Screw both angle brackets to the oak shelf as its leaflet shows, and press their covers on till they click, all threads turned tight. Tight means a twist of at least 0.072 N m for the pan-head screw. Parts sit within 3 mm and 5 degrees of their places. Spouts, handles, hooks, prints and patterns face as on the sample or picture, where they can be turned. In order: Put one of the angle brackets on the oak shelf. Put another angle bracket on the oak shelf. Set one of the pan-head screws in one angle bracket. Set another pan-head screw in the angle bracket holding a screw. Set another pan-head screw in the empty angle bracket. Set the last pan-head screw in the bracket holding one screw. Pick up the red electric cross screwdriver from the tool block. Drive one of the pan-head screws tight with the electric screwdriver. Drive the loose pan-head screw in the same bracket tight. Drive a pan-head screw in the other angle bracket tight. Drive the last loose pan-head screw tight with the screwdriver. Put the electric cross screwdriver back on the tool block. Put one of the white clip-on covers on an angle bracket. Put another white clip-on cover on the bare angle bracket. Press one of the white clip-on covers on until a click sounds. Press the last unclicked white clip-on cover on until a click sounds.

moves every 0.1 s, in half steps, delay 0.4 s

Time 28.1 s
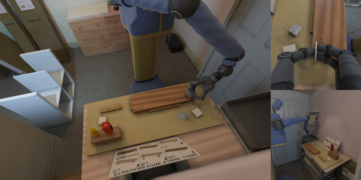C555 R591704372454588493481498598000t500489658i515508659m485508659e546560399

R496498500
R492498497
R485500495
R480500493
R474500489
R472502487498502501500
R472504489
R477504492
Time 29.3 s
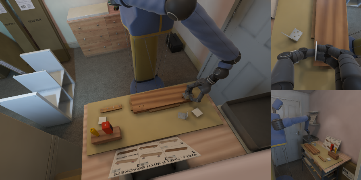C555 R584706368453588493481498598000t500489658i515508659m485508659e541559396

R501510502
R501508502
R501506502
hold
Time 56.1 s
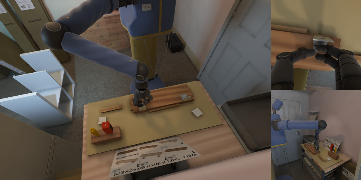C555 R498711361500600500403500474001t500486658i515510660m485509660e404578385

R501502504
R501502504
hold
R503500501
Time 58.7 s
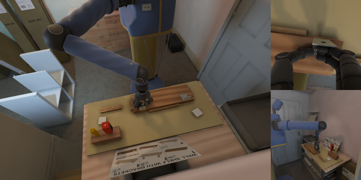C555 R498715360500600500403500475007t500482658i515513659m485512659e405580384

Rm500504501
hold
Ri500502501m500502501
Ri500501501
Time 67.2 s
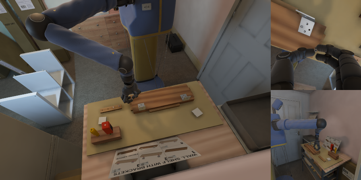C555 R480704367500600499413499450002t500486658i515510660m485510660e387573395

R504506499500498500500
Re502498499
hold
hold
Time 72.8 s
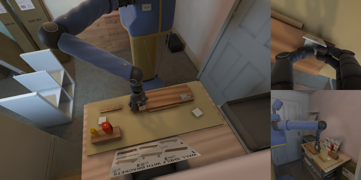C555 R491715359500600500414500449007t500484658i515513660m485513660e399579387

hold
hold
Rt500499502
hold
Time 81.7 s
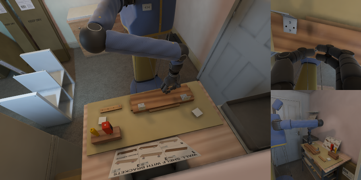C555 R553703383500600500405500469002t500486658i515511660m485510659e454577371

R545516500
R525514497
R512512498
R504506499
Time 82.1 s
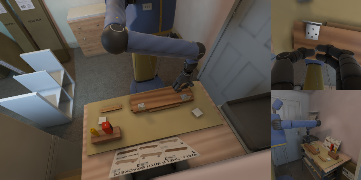C555 R576706386500600500404500472002t500486658i515511660m485510659e478580371

R503502501
hold
hold
hold
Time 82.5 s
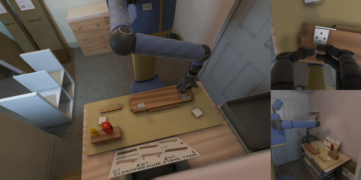C555 R580709385500600500404500473002t500486658i515511660m485510659e481583372

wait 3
R502498499
R502500495
R505502490
R505502485
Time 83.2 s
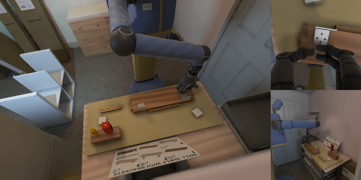C555 R580709385500600500404500473002t500486658i515511660m485510659e481583372

R506502483
R506502483
R506504483
R504504483
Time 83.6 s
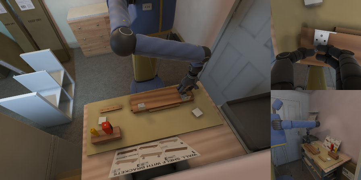C555 R581710382500600500404500473002t500486658i515511660m485510659e481583372

R505504490t500501500i500498499
R504504494
R502506499
R501506504
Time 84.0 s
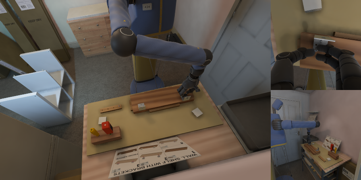C555 R582711378500600500404500473002t500486658i515511660m485510659e482584372

R500504504
R500502504
R501502504
R501502504
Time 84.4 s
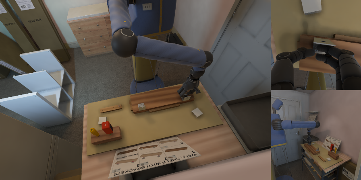C555 R582713377500600500404500473001t500486658i515510660m485510659e482585372

hold
R501500502
hold
hold
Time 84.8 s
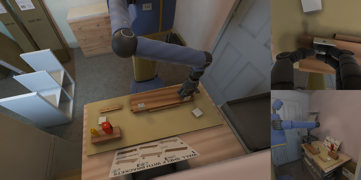C555 R582714377500600500404500473001t500486658i515510660m485510659e482585372

hold
hold
hold
R501500504
R501502504
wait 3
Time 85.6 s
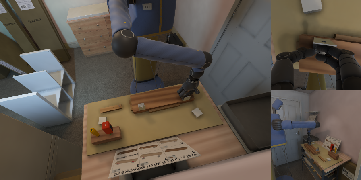C555 R582714377500600500404500473001t500486658i515510660m485510659e482586372

R501502502
hold
R501502502t500501500i500499500
Rt500499500i500501500m500501500
Rt500497500i500503500m500503500
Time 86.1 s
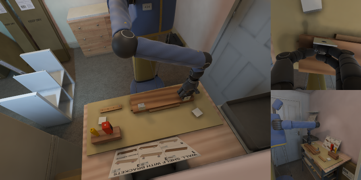C555 R582714377500600500404500473001t500486658i515510660m485510659e482586372

Rt500496500i500504500m500504500
Rt500495500i500505500m500505500
Rt500497500i500505501
Rt500499500i500504501
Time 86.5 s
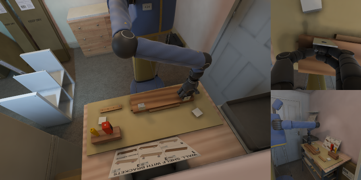C555 R582715377500600500404500473002t500486659i515510660m485510659e482586372

Ri500504501
hold
hold
Ri500502501
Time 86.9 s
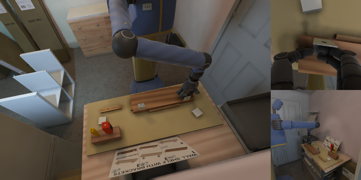C555 R582715377500600500404500473011t500481659i515514659m485515659e483586372

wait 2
R498494507
R494488511t500499500i500504502m500502500
R475480514i500503501
R454474515500498500500i500501500m500502501
R429472515500496500500t500499500
R407476510500494500500i500499499e413472497
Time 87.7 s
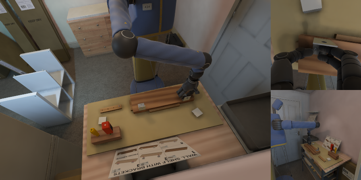C555 R581715378500600500404500473013t500481659i515518660m485516659e482586372

R396482504501494502500m500501500e403476499
R393486501501494502500e398482503
R393486496501494502500
R390494498501494502500
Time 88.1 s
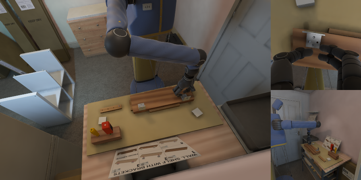C555 R570710380501600499404500471016t500480658i515520661m485518660e468581371

R391492495501494502500
R392492492500494500500
R392494492500494500500
R392496492501494502500e394490530
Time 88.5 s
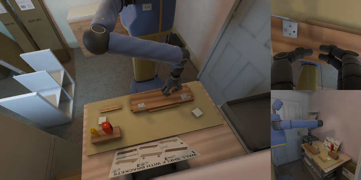C555 R547708380500600499406500467016t500480658i515519660m485519660e445577372

R392496492501494502500e400486534
R394496492501494502500
R393498490501494502500
R392500488501494502500
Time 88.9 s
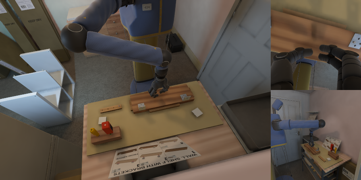C555 R526707378501600499407501463016t500480658i515519660m485519660e427576376

R391502489500494500500
R391504489500494500500e400498558
R392504488500494500500
R395504485499494503500
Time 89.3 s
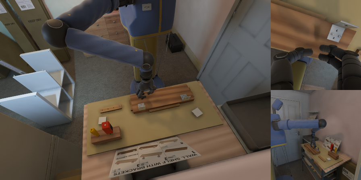C555 R503706376500600500409500459016t500480658i515519660m485519660e406574384

R396510486499494503500
R399510483498494501500
R408514484500494500500e436510557
R421518485e455510543
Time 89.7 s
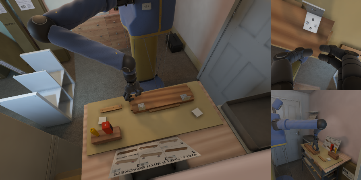C555 R476708373501600500411501454016t500480658i515519660m485519660e380575399

R446520487499496503500e473510525
R465520488
R486520492
R499514496500500500500
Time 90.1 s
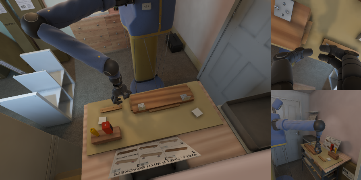C555 R456711369501600500413501450016t500480658i515519660m485519660e367577411

hold
R502500499
hold
hold
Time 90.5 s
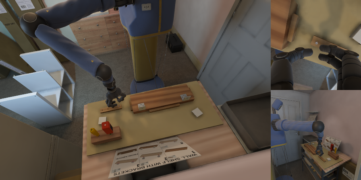C555 R449716366500600500414500449016t500480658i515519660m485519660e365578412

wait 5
R504498499
R505502496498502501500
R507506495498504501500
R507508495
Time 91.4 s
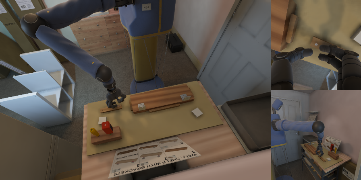C555 R449717366500600500414500449016t500480658i515519660m485519660e365578412

R505510496498502501500
R504512499
R503512501
R503510501
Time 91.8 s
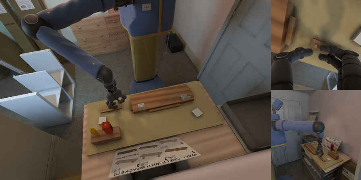C555 R450718364500600499413500451016t500480658i515519660m485519660e367579410

R501510502
R501506502
R501502502
Rt500504500i500496500m500496500
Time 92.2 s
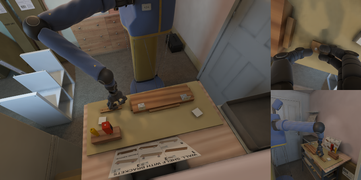C555 R450721364500600499413499451016t500480658i515519660m485519660e368581409

Rt500505500i500495500
Rm500496500
Rt500503500i500495500m500496500
Rt500503501i500495501m500496501
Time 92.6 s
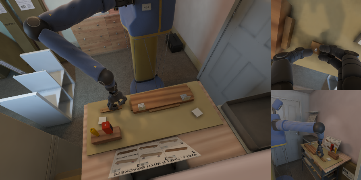C555 R450722364500600498413499451015t500480658i515518660m485518660e368581409

Rm500496501
R501500504t500503500i500495500m500496500
Rt500499500i500500499m500495500
Rt500500499i500499499m500500499
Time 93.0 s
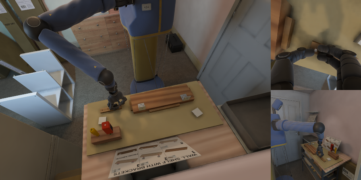C555 R450722364500600498413499451005t500485658i515512660m485513660e368581409

Rm500501500
Rt500501500i500498500
hold
hold
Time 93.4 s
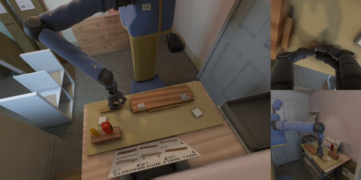C555 R450722364500600498413499451001t500486658i515511660m485509660e368581409

R501492504
R503484503
R510470505
R522458507
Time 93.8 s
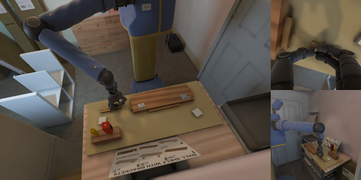C555 R450722364500600498413499451001t500487658i515511660m485510659e368581409

R546452512e523476481
R569454516
R588462517
R599470522
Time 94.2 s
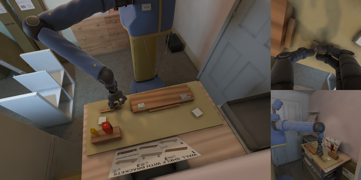C555 R452717364500600498413499451001t500486658i515511661m485510660e368579409

R603474522e572488447
R604478524
R606480524502498499500
R606482524
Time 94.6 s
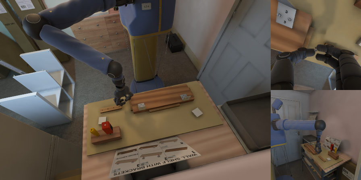C555 R466710367500600498413499451001t500486658i515511661m485510660e375576403

R606486524
R605488522e588496455
R606488524
R606488524
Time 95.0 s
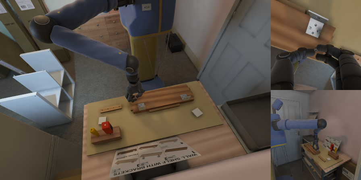C555 R488706371500600499413499451001t500486658i515511661m485510660e391573392

R605490522
R607492521e597504469
R605494522502498499500e599504473
R607494521e598506477
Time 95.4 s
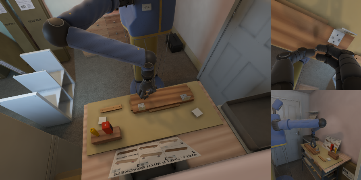C555 R510704376500600499413499450001t500486658i515511661m485510660e411573382

R607496521e595510480
R606500519e597512484
R605500517
R603506516
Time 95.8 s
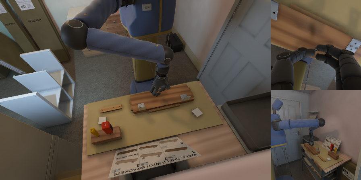C555 R533703380500600500413500450001t500486658i515511661m485510660e433573375

R595508513499498498500
R583512509
R563516503
R545518500
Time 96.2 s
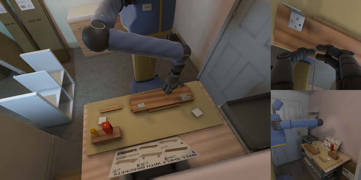C555 R558704383500600500414500450001t500486658i515511661m485510660e460575371

R525514497
R509510496
R504506499
R501502502
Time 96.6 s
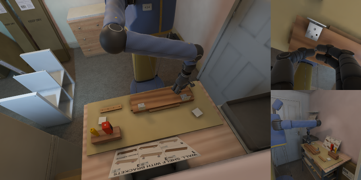C555 R571707384500600500414500449001t500486658i515511661m485510660e471578371

R501498502
hold
hold
hold
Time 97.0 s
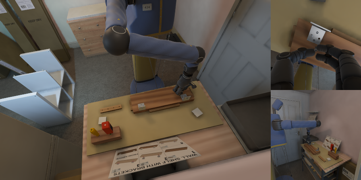C555 R573710383500600500414500449001t500486658i515511661m485510660e474581371

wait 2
R502498499
R504500494
R506502489
R506502483
R505502481
R507504478
